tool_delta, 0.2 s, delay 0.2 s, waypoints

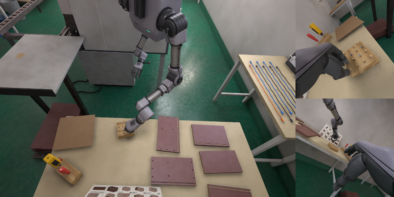R -60 997 1023, -18 79 -59, -22 -62 -76, 96, tips 15 -12 123, 26 105 124, 5 106 125, -16 106 122, -40 102 103. L -86 1000 487, 0 100 0, 97 0 23, 18, tips 15 -30 125, 22 -63 126, 5 -63 125, -11 -40 66, -27 -37 60. Base. Camera 1855, 3 79 61, 100 -3 0

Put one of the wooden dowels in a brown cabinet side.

R500500500t500501500i500500500r500500500 L500500506500500500501t500499499i500499500m500499500r500500501l500500500 B500500500
